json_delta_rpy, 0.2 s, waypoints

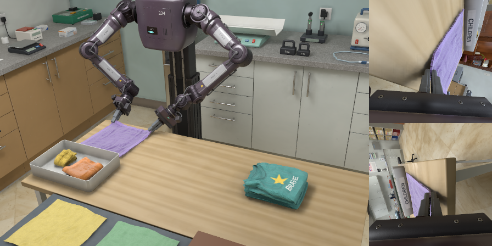R 426 -134 19, 86 -1 -50, -50 1 -86, 3. L 435 99 21, 57 -59 -57, 40 -41 82, 3. Base. Camera 1874 1092 985, -77 -43 -47, -46 89 -5

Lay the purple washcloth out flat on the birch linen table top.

{"right": {"position": {"x": 2.7, "y": -0.1, "z": 5.8}, "rotation": {"roll": 0.0, "pitch": 0.3, "yaw": -0.1}, "grip": 0.22}, "left": {"position": {"x": 2.2, "y": -2.8, "z": 5.4}, "rotation": {"roll": -0.2, "pitch": 0.1, "yaw": 0.2}, "grip": 0.21}, "base": {"forward": -0.2, "left": -0.6, "turn_left": 0.0}}
